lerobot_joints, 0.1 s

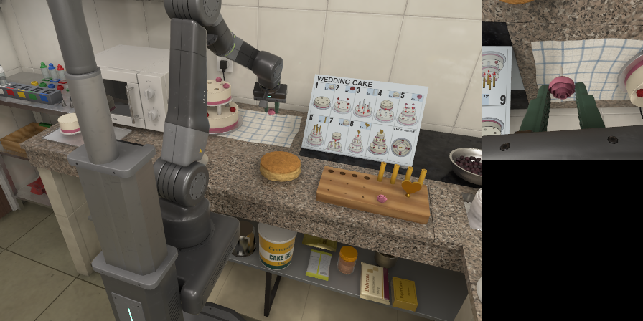R joints 7 23 95 13 34 -24, 570 -99 203, 49 7 -87, -13 99 0, 27. Torso joints 484. Base. Camera -577 -417 743, 78 30 -54, 35 -94 -1
{"j1.pos": 7.1, "j2.pos": 22.8, "j3.pos": 94.6, "j4.pos": 13.1, "j5.pos": 34.2, "j6.pos": -23.8, "grip.pos": 25, "t1.pos": 484.3, "forward.pos": 0.0, "left.pos": 0.0, "turn_left.pos": 0.0}

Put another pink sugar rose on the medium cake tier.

{"j1.pos": -0.6, "j2.pos": 24.1, "j3.pos": 91.9, "j4.pos": 8.1, "j5.pos": 34.6, "j6.pos": -14.0, "grip.pos": 20, "t1.pos": 484.3, "forward.pos": 0.0, "left.pos": 0.0, "turn_left.pos": 0.0}
